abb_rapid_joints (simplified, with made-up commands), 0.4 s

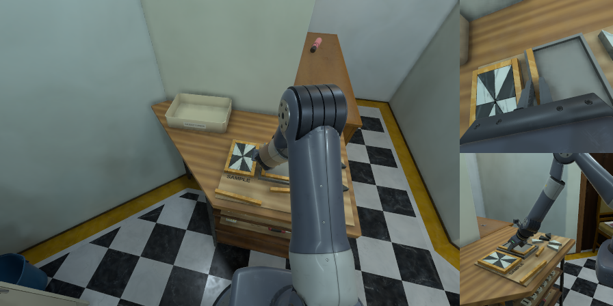R joints -16 55 94 -125 15 -40, 623 108 49, 66 -4 -75, -5 -100 0, 14. Torso joints 528. Base. Camera 19 167 750, 65 11 -76, 16 -99 0
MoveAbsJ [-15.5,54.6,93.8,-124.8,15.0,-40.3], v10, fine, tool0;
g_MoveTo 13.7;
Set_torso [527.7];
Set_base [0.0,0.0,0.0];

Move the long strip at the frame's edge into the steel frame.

MoveAbsJ [-15.6,54.8,93.7,-124.7,15.0,-40.3], v10, fine, tool0;
g_MoveTo 28.7;
Set_base [0.1,0.1,0.0];
